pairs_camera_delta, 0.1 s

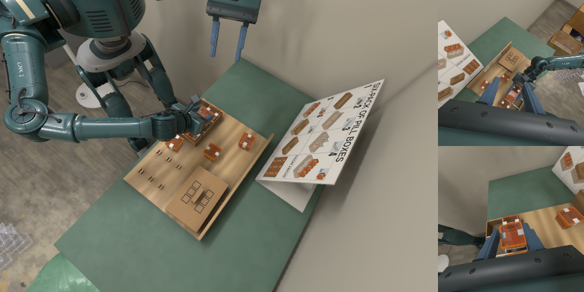R -54 -112 748, 43 -30 85, 81 55 -21, 49. L 15 -218 512, -17 90 41, -98 -19 1, 48. Camera 739, 8 -43 -90

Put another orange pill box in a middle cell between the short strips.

R: position x=+0 y=+1 z=+3 grip=-10 | L: position x=+0 y=+0 z=+0
